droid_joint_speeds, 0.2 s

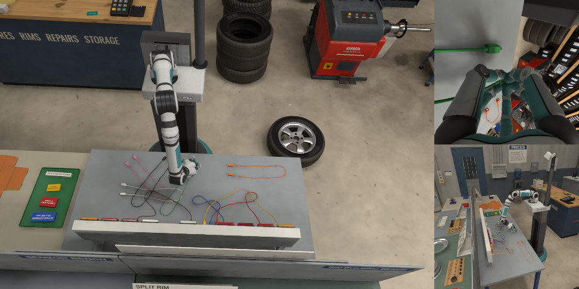R joints -12 71 88 -154 -68 48, 395 178 910, -72 26 -65, -29 73 62, 7, tips 0 -17 145, 8 -5 140, 6 6 140, -5 7 140, -16 2 143. Torso joints 895. Base. Camera 1223 288 2393, -55 1 -84, -4 100 4

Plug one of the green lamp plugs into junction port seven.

[0.00, -0.12, 0.10, 0.00, -0.01, 0.01, 1.00, 0.000, 0.000, 0.000, -0.008, 0.003, -0.002, -0.006, -0.005, -0.003, 0.001, -0.006, 0.001, 0.008, 0.002, -0.003, 0.000, 0.000, 0.000, 0.00]
